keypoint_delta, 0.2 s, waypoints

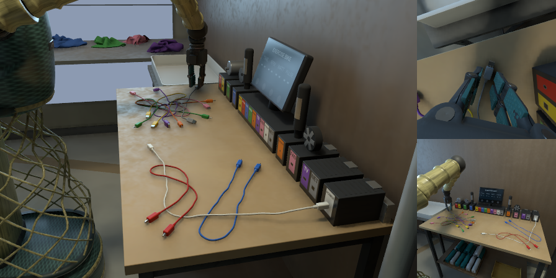R -43 489 1611, -1 100 0, 95 1 -33, 27. Base. Camera 523, 1 43 90, 100 -2 0

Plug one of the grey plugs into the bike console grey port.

R500511500500501500500500500 B500500500
